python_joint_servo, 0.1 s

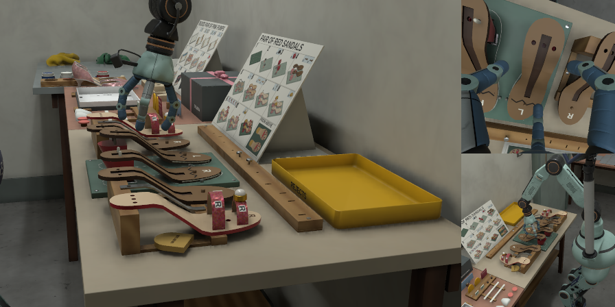R joints -11 28 114 0 45 -65, 361 82 106, -25 -2 -97, 24 97 -8, 92, tips 0 -55 147, 47 27 147, -47 27 147. Torso joints 280. Base. Camera 191 -1159 377, 27 92 -27, 96 -28 1
arm.servo_j([-0.193, 0.493, 1.988, 0.008, 0.785, -1.128])
arm.gripper.move(0.092)
arm.move_thumb(0.000, -0.055, 0.147)
arm.move_index(0.047, 0.027, 0.147)
arm.move_middle(-0.047, 0.027, 0.147)
torso.move(0.280)
base.move(0.000, 0.000, 0.000)

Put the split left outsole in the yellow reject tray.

arm.servo_j([-0.188, 0.616, 1.807, 0.039, 1.046, -1.347])
arm.gripper.move(0.093)
